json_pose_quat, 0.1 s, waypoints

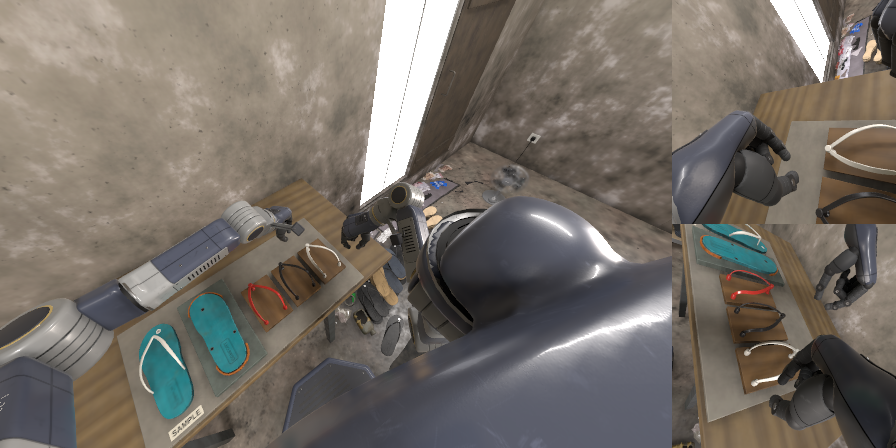R 370 -305 970, 1 3 -100, 59 80 3, 6, tips 15 31 123, 16 61 124, 7 44 73, -10 40 65, -21 39 59. L 506 -149 1008, 1 -2 -100, -70 72 -2, 6, tips 16 -31 123, 16 -61 124, 6 -43 74, -10 -40 66, -21 -39 59. Base. Camera 95 -44 1575, 50 -35 -79, -58 -82 0
{"right": {"position": [0.370, -0.305, 0.970], "rotation": [0.000, -0.313, -0.950, -0.015], "gripper": 0.006, "thumb": [0.015, 0.031, 0.123], "index": [0.016, 0.061, 0.124], "middle": [0.007, 0.044, 0.073], "ring": [-0.010, 0.040, 0.065], "little": [-0.021, 0.039, 0.059]}, "left": {"position": [0.506, -0.149, 1.008], "rotation": [0.003, -0.377, 0.926, -0.012], "gripper": 0.006, "thumb": [0.016, -0.031, 0.123], "index": [0.016, -0.061, 0.124], "middle": [0.006, -0.043, 0.074], "ring": [-0.010, -0.040, 0.066], "little": [-0.021, -0.039, 0.059]}, "base": [0.000, 0.000, 0.000]}

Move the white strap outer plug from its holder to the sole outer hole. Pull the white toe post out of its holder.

{"right": {"position": [0.383, -0.286, 0.935], "rotation": [-0.001, -0.174, -0.985, -0.019], "gripper": 0.013, "thumb": [0.015, 0.027, 0.124], "index": [0.015, 0.066, 0.125], "middle": [0.007, 0.044, 0.074], "ring": [-0.010, 0.041, 0.066], "little": [-0.021, 0.039, 0.060]}, "left": {"position": [0.511, -0.179, 0.959], "rotation": [0.002, -0.258, 0.966, -0.020], "gripper": 0.013, "thumb": [0.015, -0.027, 0.124], "index": [0.015, -0.066, 0.125], "little": [-0.021, -0.039, 0.060]}}
